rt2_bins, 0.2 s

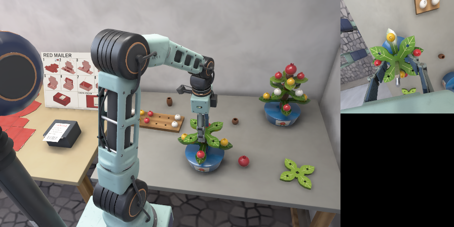R 417 -167 178, 1 -1 -100, 100 -7 1, 72. Base. Camera -313 -261 890, 73 22 -64, 20 -97 -10

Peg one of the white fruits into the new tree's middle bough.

0 128 129 142 128 128 128 122 128 128 128
